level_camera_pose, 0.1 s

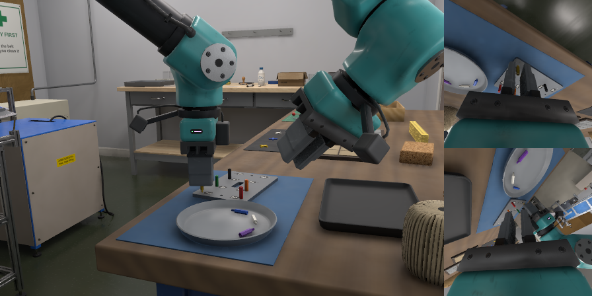R 95 120 506, -61 72 31, -78 -49 -39, 14. L -39 190 626, -1 100 0, 6 0 100, 13. Camera 224, 0 22 98, 100 2 0
R524530376439572531422451461014 L490548407499600500506500600013

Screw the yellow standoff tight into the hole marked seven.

R524530377 L490548406499600500543500590009
